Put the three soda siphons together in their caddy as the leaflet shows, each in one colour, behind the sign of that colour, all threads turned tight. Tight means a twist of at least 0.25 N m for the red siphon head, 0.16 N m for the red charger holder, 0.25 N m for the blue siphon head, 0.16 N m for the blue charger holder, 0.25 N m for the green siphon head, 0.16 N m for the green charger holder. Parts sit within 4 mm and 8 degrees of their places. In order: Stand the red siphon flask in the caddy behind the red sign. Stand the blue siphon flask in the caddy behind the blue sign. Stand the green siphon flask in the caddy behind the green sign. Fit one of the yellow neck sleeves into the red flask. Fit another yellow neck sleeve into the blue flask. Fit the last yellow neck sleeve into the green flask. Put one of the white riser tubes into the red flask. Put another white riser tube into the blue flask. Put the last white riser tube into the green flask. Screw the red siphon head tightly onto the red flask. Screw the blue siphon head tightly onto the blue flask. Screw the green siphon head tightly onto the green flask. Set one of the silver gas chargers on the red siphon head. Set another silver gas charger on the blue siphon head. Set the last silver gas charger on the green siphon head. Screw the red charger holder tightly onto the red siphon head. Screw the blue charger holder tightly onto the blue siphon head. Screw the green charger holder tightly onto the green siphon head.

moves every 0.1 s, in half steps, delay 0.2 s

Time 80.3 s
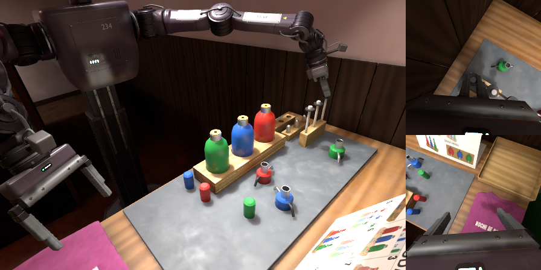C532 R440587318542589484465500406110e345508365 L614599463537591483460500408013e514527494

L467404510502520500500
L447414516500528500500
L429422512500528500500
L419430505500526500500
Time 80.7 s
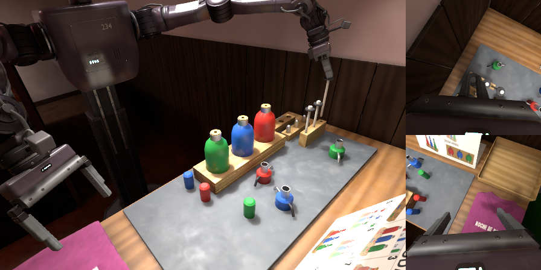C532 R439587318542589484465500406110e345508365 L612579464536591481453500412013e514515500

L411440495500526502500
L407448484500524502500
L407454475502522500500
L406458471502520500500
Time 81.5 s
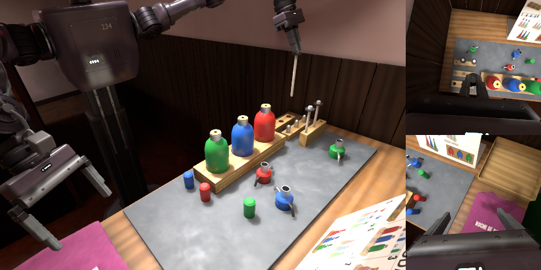C532 R439587318542589484465500406110e345508365 L575554459528591469424501435013e508506534

L413490450500522502500
L430500458500522502500e498482489
L453510472500520502500
L475510486500514500500
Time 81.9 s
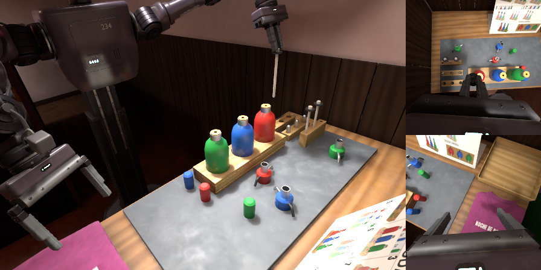C532 R439587318542589484465500406110e345508365 L556549448522591465415500448013e507504536

hold
L498500501
hold
hold
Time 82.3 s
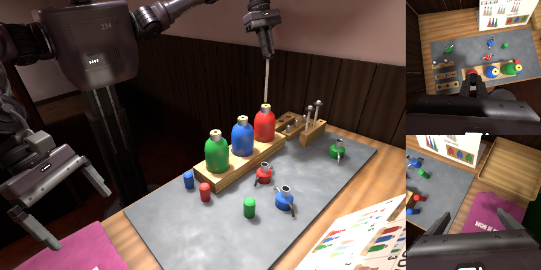C532 R439587318542589484465500406110e345507365 L550552444518591463410500457013e507503535

hold
hold
L501500502
hold
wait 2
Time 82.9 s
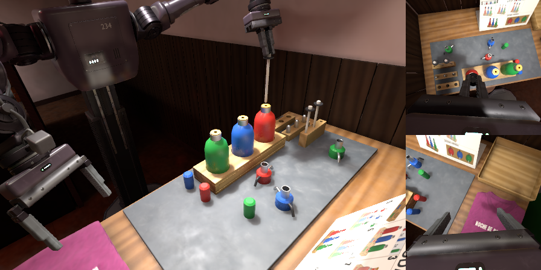C532 R439587318542589484465500406110e345507365 L550552444518591463410500457013e507503535

L498500500
L500504500
L500510500
L500512502
L497514503
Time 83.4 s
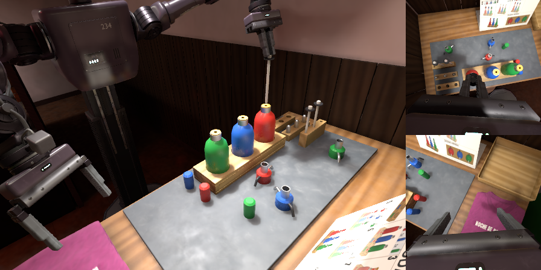C532 R439587318542589484465500406110e345507365 L550553444518591463410500457013e507503535

L497514503
L497512503
hold
L500514502
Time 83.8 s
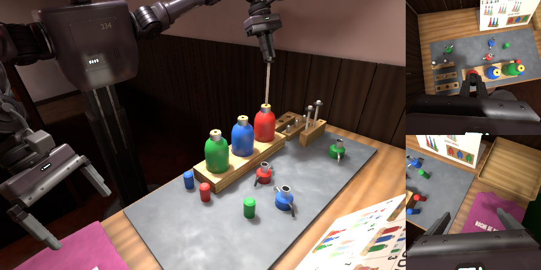C532 R439586318542589484465500406110e345507365 L550555444518591463410501457013e507504536

hold
hold
hold
L499504506
L499494506
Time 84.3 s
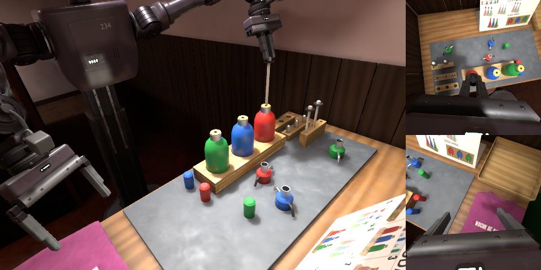C532 R439587318542589484465500406110e345508365 L550555444519591462410501457013e507504536

L500484502
L498476501
hold
L495492503
